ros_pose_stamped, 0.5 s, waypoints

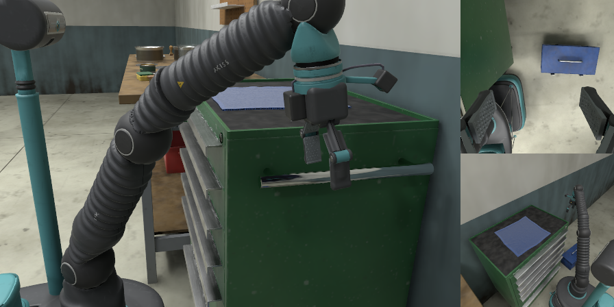R 469 -385 955, 17 -1 -99, -6 -100 0, 90. Camera 215 -871 1161, 21 92 -32, 98 -22 1
pose: {position: {x: 0.4687, y: -0.3853, z: 0.9547}, orientation: {x: 0.996, y: -0.030, z: 0.084, w: 0.001}}
gripper: {position: 0.0904}

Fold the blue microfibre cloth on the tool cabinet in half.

pose: {position: {x: 0.4743, y: -0.3309, z: 1.0350}, orientation: {x: 0.977, y: -0.051, z: 0.204, w: 0.020}}
gripper: {position: 0.0498}
